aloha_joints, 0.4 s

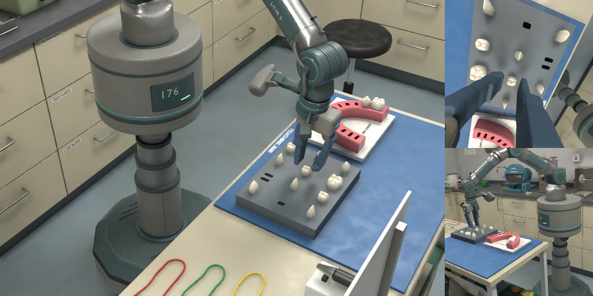R joints -3 52 73 -2 60 -108, 688 24 966, -8 -3 -100, -93 -36 9, 30. Torso joints 255. Base. Camera 1408 -688 1767, -65 45 -61, 57 82 0
[-0.047, 0.912, 1.269, -0.030, 1.041, -1.878, 0.33, 0.255, 0.000, 0.000, 0.000]

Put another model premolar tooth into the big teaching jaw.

[-0.048, 0.950, 1.273, -0.030, 1.000, -1.876, 0.33, 0.255, 0.000, 0.000, 0.000]
